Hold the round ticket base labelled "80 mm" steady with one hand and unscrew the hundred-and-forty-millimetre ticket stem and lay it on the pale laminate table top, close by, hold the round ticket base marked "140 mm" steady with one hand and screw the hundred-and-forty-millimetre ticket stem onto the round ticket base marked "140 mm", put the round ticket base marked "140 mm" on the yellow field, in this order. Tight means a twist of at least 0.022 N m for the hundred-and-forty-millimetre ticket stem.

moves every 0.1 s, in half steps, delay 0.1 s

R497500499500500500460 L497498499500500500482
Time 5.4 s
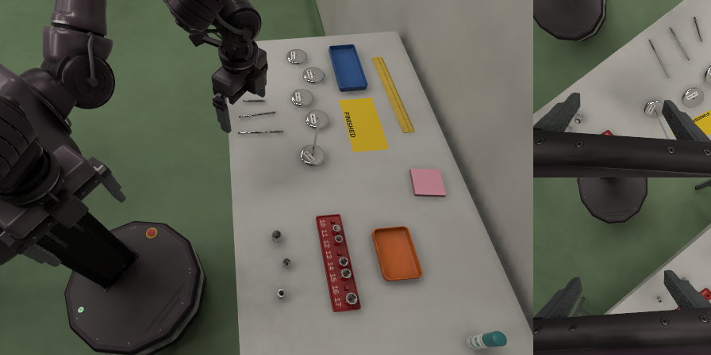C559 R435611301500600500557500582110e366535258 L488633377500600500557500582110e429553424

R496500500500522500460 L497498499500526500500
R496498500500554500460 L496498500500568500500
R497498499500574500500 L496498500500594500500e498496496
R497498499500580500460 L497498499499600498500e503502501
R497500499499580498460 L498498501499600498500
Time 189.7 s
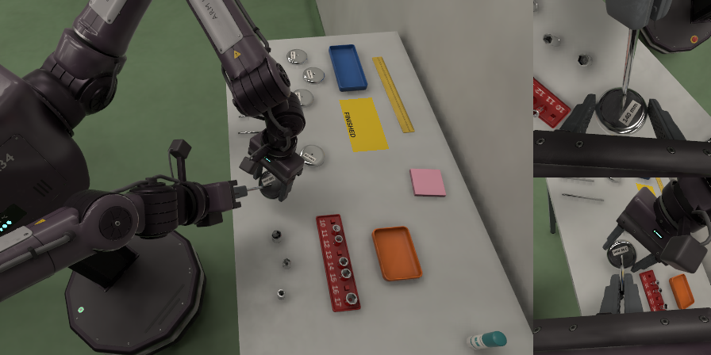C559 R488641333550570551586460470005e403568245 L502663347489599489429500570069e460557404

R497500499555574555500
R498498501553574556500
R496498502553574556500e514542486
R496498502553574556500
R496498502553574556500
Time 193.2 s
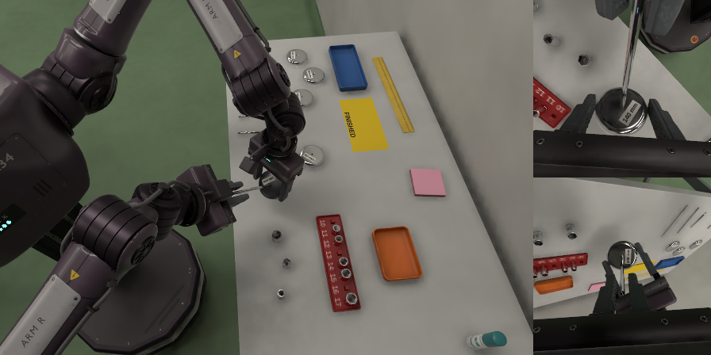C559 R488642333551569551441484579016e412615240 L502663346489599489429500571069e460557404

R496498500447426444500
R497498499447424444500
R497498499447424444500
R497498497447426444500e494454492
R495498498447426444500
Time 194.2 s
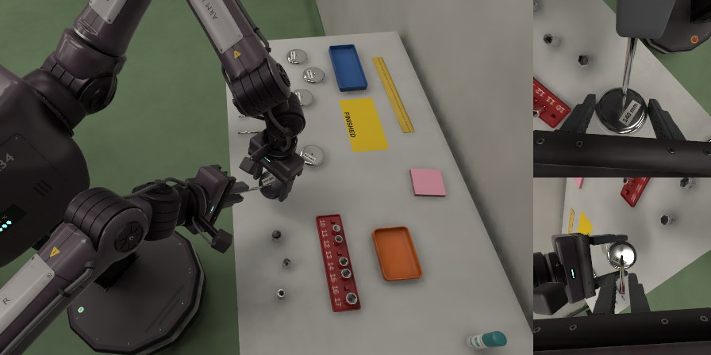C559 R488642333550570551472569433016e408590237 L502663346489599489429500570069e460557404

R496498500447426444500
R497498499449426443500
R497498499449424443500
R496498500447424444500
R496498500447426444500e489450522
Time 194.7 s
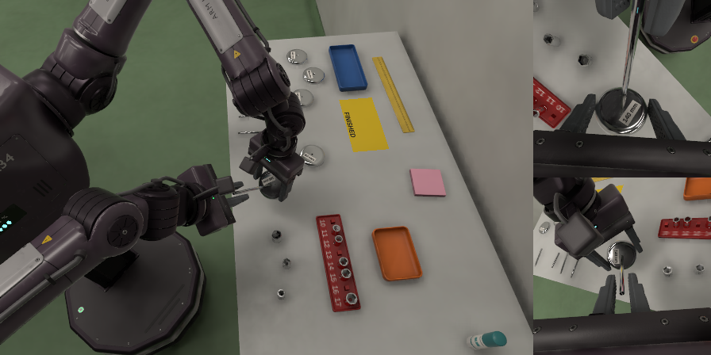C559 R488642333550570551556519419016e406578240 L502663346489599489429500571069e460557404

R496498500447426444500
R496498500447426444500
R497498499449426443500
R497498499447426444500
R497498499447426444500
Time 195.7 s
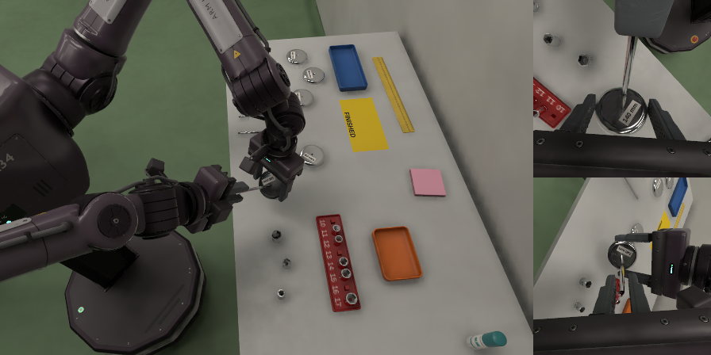C559 R488642333551570551532430564016e399555258 L502663347489599489429500571069e460557404

R497498499470456469500
R497498499491486489500
R497498499
hold
R496498500500500500494
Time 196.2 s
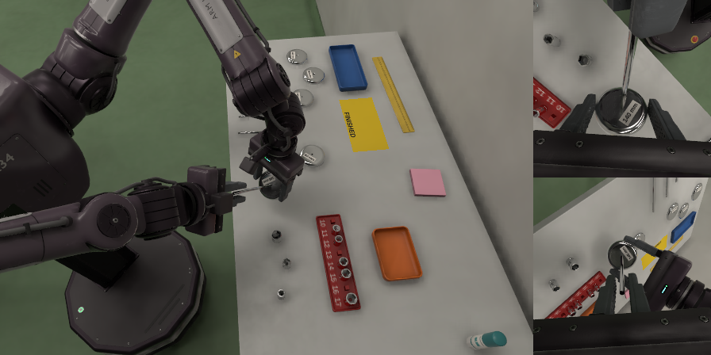C559 R488642333551569551509437577016e398553261 L502663346489599489429500571069e460557403

hold
R497498499500500500494
R497498499500500500496
hold
R497498499500500500497
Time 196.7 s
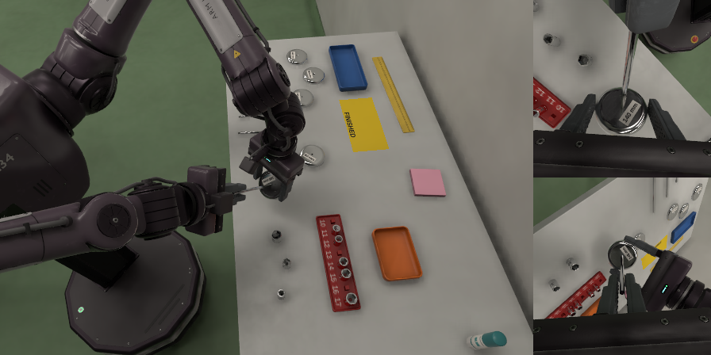C559 R488642333550570551508437577010e398553261 L502663346489599489429500571069e460557404

hold
R496498502500500500497
hold
hold
R497498499
hold
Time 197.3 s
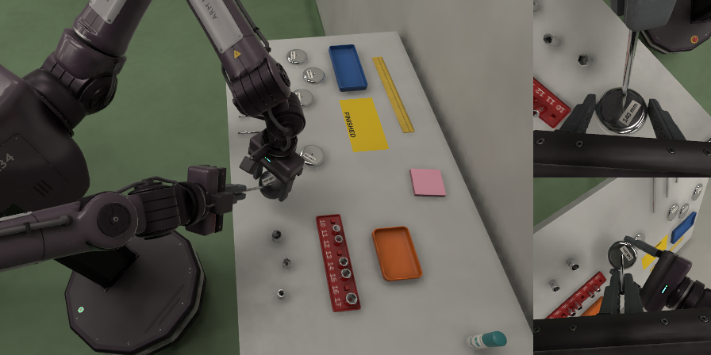C559 R488642333550570551509437577005e398553261 L502663347489599489429500571069e460557404

R497498499503506503500
R497498499523532523500
R497498499544560544500
R497500499553572554500
R497500499553574554500
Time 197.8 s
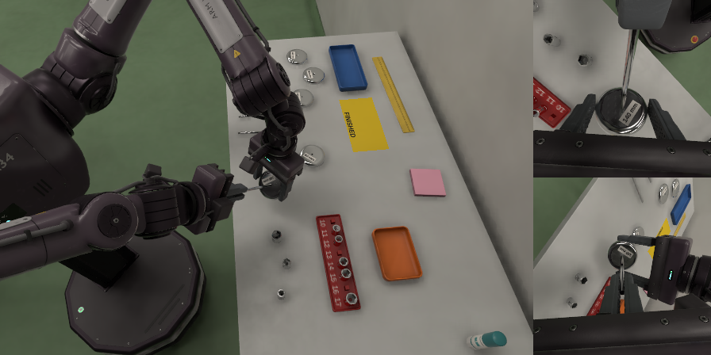C559 R488642333550570551552428546005e400558254 L502663346489599489429500570069e460557403

R496498500553576556500e515536468
R496498502553574556500
R496498502553574556500
R497498499553574556500
R497500499555574555500
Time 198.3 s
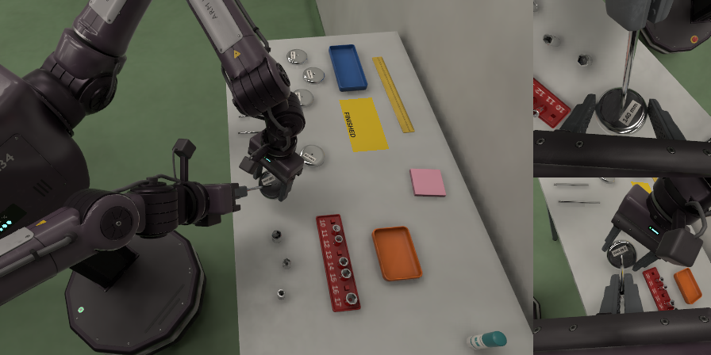C559 R488642333550570551586466462005e403569245 L502663347489599489429500571069e460557404

R497500499555574555500
R496498500553574556500e513542484
R496498502553574556500
R496498502553574556500
R498498501553574556500
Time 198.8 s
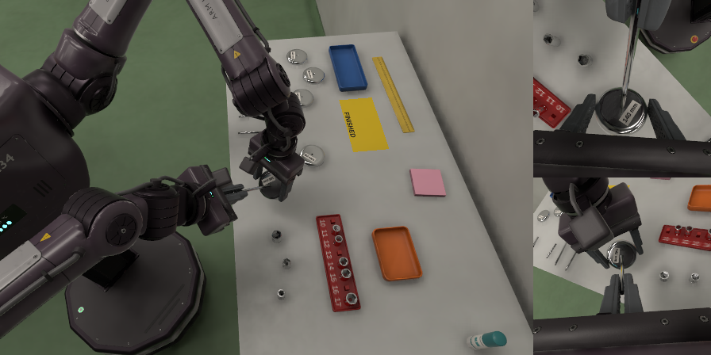C559 R488642333550570551536537414005e407581239 L502663347489599489429500571069e460557404

R497498499553576556500
R497498499553576556500
R497498499553574554500
R497498499553574554500e507542497
R497500499553574556500
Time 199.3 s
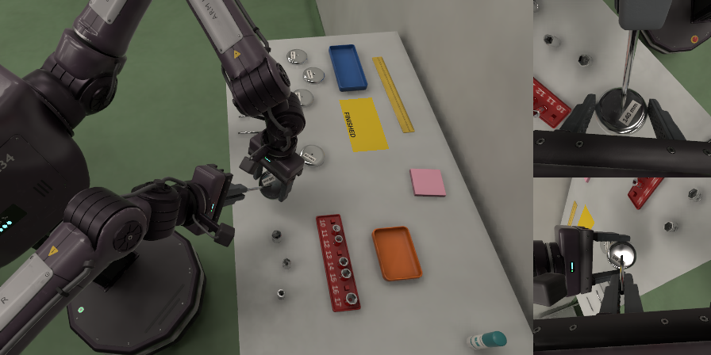C559 R488642333550570551451572450005e409595237 L502663346489599489429500571069e460557404

R496500502553574556500
R496498502553576556500
R498498501553576556500
R498498501553574556500
R496498500553574556500e506538508
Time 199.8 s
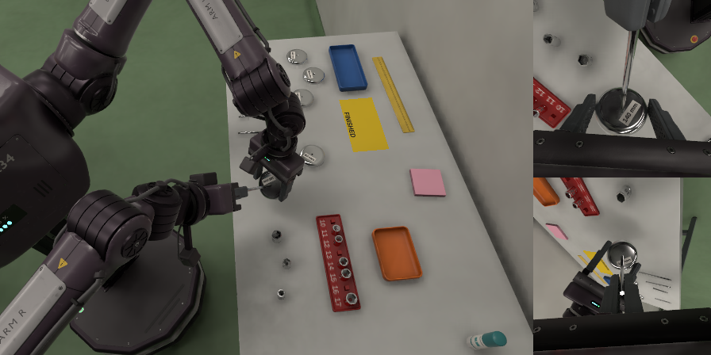C559 R488642333551569551414537535005e411608238 L502663347489599489429500571069e460557404

R496500500553574556500 Le505500496
R496498500553576556500
R498498501553576556500
R498500501553574556500
R498498501553574556500
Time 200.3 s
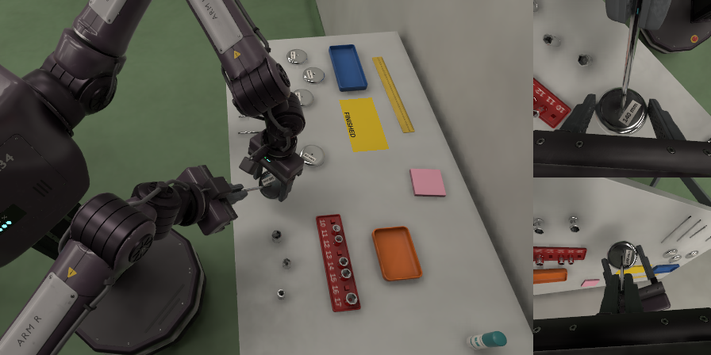C559 R488642333551570551460466585005e412618241 L502663346489599489429500571069e460557404

R497498499550570553500
R497500499533544532500
hold
hold
hold
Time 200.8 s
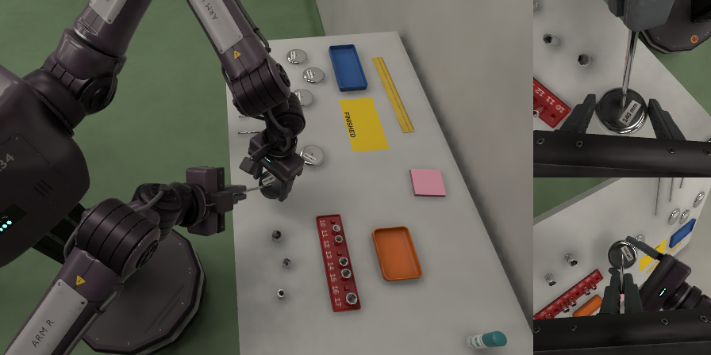C559 R488642333551569551500440580005e412623243 L502663347489599489429500570069e460557403

R496498502500500500525
hold
hold
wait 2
R497498499
R495496498
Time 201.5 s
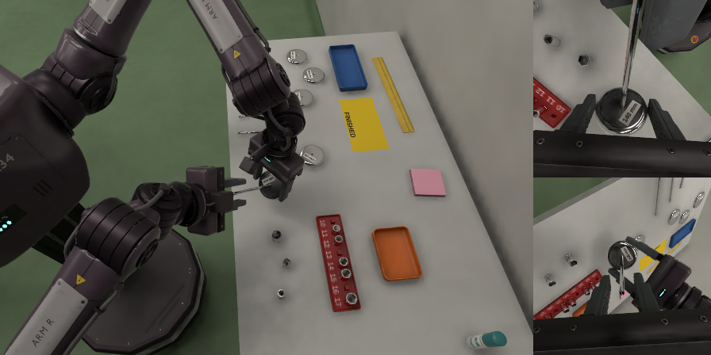C559 R488642333551569551500440580030e412623243 L502663346489599489429500571069e460557404

R487484488
R478470479500500500520
R467460468e489464468
R455456460e476448447
R442460453e465456441
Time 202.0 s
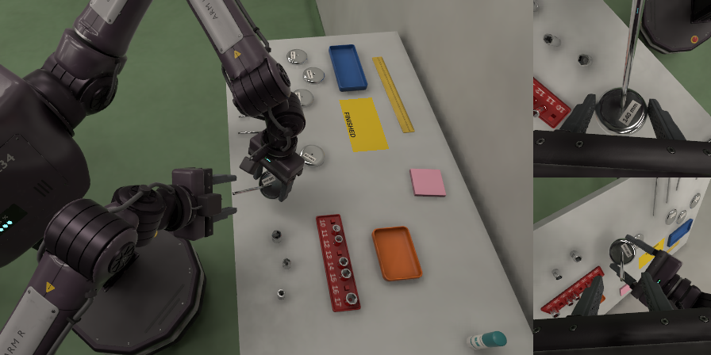C559 R482634326551569551500440580050e409616236 L502663346489599489429500571069e460557404

R433470452e459466443 L498496501
R439480458e456472447 L508498510498492496500
R452486468e464480461 L519500520496482495500
R472492484e482496482 L529500529492474492500
R490498496 L535502538490470491500
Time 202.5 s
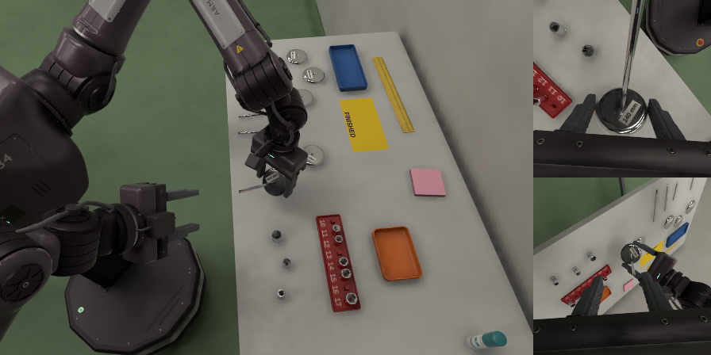C559 R468629317551569551500440580050e399610224 L506663350494599484421505561069e459560409

L538500539490468491500
L538502539492466490500
L539500536492466490500
L537500537492468490500
L538500539491468489500
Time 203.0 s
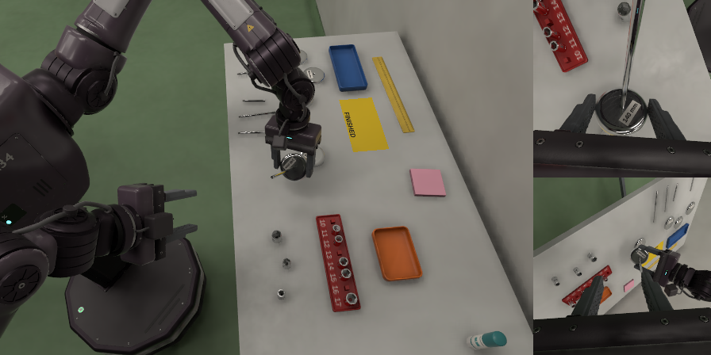C559 R468629317550569551501440580050e399611224 L518664361508597476407516533069e455567420

L538502539491466489500
L538502539490466491500
L538500539488468492500
L538500540488468492500
L538500540486468493500
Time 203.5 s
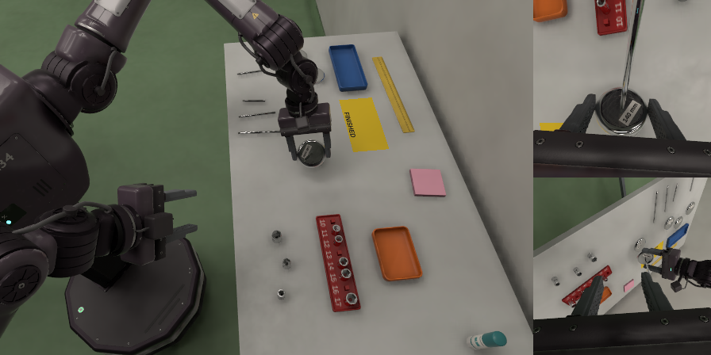C559 R468629317550569551500440580050e399611224 L529666371525592471403526500069e451573428

L536500539486468493500
L538498540485470491500
L538498540484470492500
L538498540482470492500
L538500540482470492500
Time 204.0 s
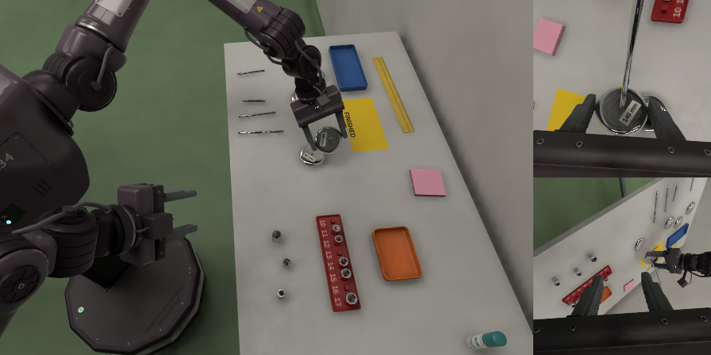C559 R468629317550569551500440580050e399611224 L541667383540585466410529467069e447577432

L538500539481470495500
L536498539480472493500
L536498539480472493500
L536498539478472494500
L538498539476474495500
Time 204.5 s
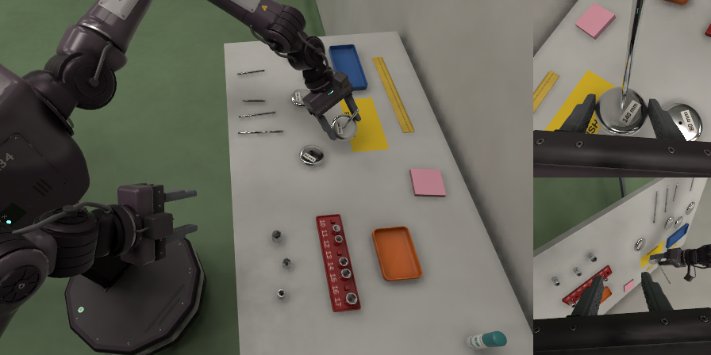C559 R468629317550569551500440580050e399611224 L553667393554576463425524439069e447583435

L538498539477474492500
L536498539477474492500
L536496541478474494500
L536498541476474495500
L536504539475472493500
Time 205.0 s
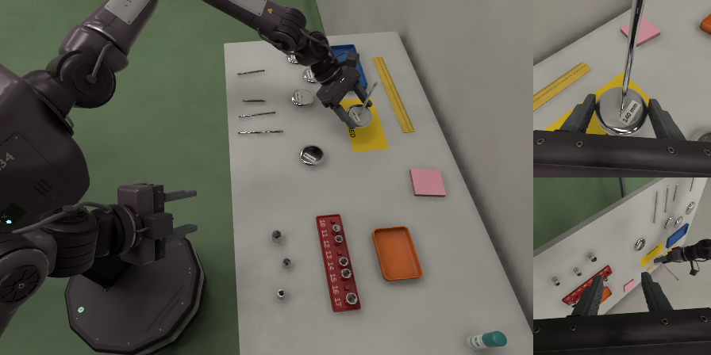C559 R468629317550569551500440580050e399611224 L564668405566564462444510418069e448589436

L535510538478474494500
L526532531485480495500
L515552520490488496500
L506556508495494498500
L499548503
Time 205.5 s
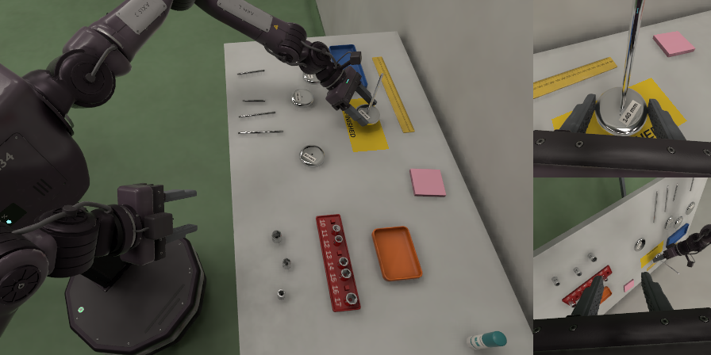C559 R468629317550569551501440580050e399611224 L571679411574557465457500410069e453598435

L496532500
L495514498
L496502500
hold
hold
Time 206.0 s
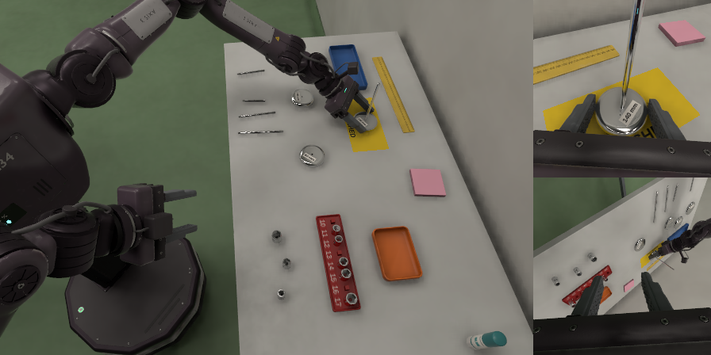C559 R468629317550569551500440580050e399611224 L571684411575557465458500409069e455601434

hold
L497498499500500500521
hold
hold
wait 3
L488490503
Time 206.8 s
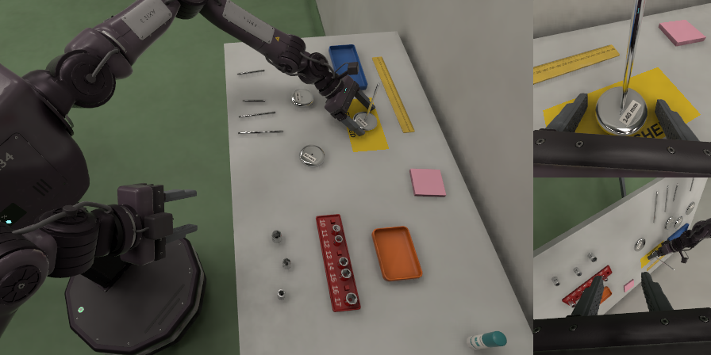C559 R468629317550569551500440580050e399611224 L571684411575557465458500409090e455601434

L475476508
L461458516
L450444521
L443436524e449442512
L437430526
